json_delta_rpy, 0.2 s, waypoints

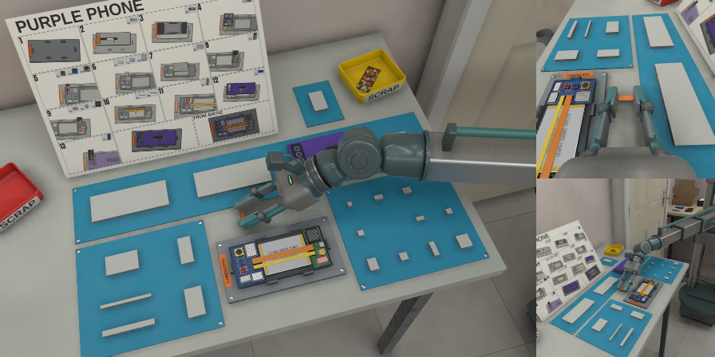R 974 -280 18, 87 -1 -50, -1 -100 0, 25. Base. Camera 1011 147 813, -10 -52 -85, -97 24 -4

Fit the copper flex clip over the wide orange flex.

{"arm": {"position": {"x": -0.2, "y": 0.4, "z": 9.0}, "grip": 0.20}, "base": {"forward": 0.0, "left": 0.1, "turn_left": 0.0}}
